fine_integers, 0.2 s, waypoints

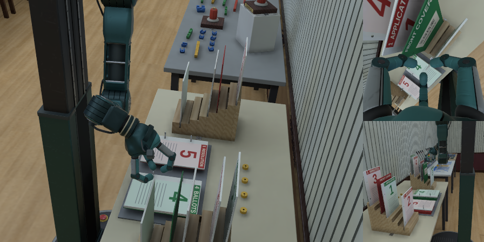R 274 -340 1067, 39 0 -92, -92 -2 -39, 31, tips 0 -23 136, 21 12 137, -21 12 137. Base. Camera 445 -1264 1900, -10 82 -57, 99 16 6
27430,-33956,106745,-20247,19880,-4118,3062,0,-2330,13615,2060,1189,13687,-2057,1187,13658,0,0,0

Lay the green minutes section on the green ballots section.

25959,-38054,102161,-19551,19255,-4890,3075,0,-2327,13614,2068,1225,13605,-2069,1225,13576,-11,0,2
